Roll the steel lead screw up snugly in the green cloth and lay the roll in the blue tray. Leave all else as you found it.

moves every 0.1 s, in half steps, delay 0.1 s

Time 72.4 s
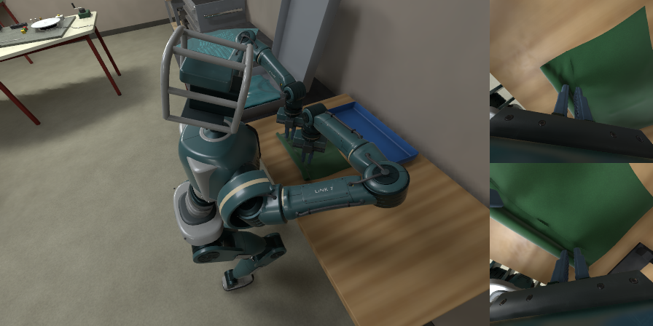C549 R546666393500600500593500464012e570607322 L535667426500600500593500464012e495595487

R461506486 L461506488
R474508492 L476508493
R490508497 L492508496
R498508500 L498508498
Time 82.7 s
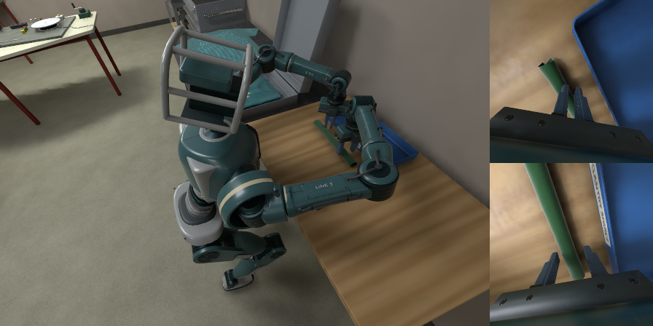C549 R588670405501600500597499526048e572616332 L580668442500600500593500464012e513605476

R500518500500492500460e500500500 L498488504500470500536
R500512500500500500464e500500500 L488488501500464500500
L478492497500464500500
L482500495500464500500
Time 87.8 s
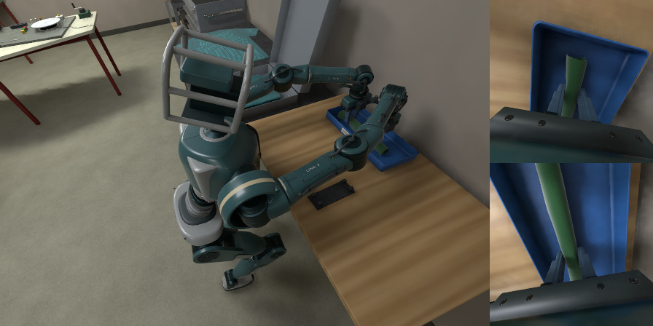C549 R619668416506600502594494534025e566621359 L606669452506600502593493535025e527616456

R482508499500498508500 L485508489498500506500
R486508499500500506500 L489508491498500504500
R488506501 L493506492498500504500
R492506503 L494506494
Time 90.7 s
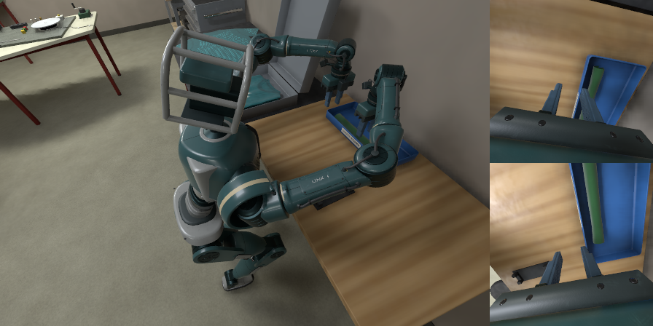C549 R597643402500600501595500533036e568605335 L580644449501600500595499531036e508594473

hold
hold
hold
hold
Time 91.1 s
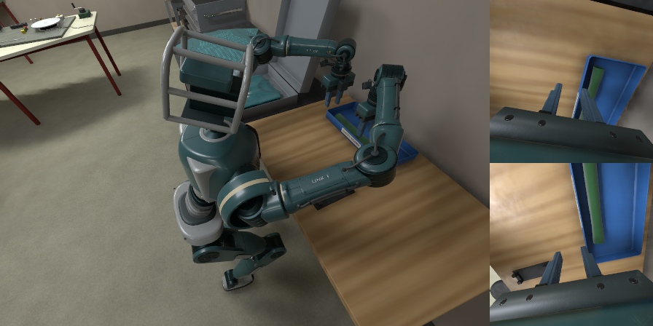C549 R597643402500600501594500533036e568605335 L580644449501600500595500531036e508594473

hold
hold
hold
hold
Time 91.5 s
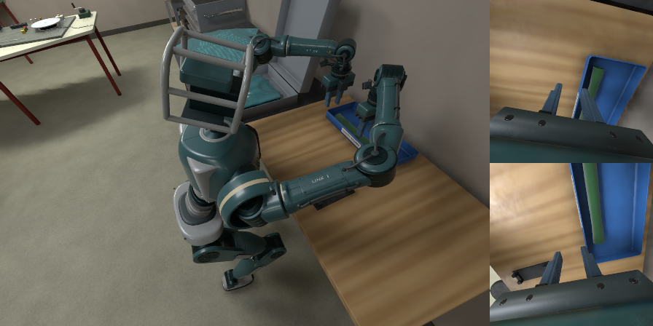C549 R597643402500600501594500533036e568605335 L580644449501600500595500531036e509594473

done
